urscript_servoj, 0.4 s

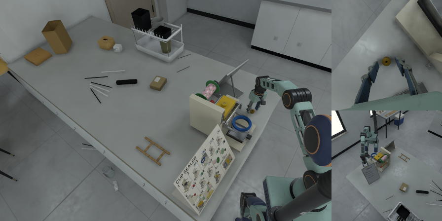R joints -11 65 0 61 0 53 -18, 665 116 36, 1 -1 -100, -48 88 -1, 58. Torso joints 372. Base. Camera -302 489 1243, 60 17 -78, 13 -98 -11
servoj([-0.1863, 1.1411, -0.0064, 1.0637, -0.0011, 0.9311, -0.3161])
rq_move(147)
set_torso([0.372])
set_base([0.000, 0.000, 0.0000])

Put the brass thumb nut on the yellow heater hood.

servoj([-0.1857, 1.1589, -0.0058, 1.0640, -0.0016, 0.9090, -0.3162])
